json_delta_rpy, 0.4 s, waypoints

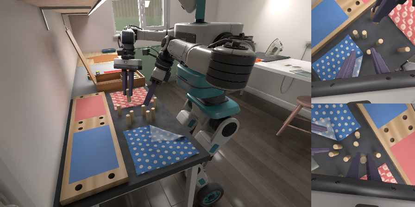R 445 5 146, 14 19 -97, 79 -62 0, 18. L 371 108 144, 36 -18 -92, -46 -89 0, 46. Base. Camera 523 722 475, -26 -84 -49, -95 31 -3

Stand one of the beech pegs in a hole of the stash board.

{"right": {"position": {"x": 138.0, "y": -12.1, "z": -15.3}, "rotation": {"roll": 0.2, "pitch": -0.3, "yaw": -21.7}, "grip": 0.11}, "left": {"position": {"x": 6.8, "y": -85.0, "z": -36.4}, "rotation": {"roll": -2.1, "pitch": -3.9, "yaw": -2.5}}}
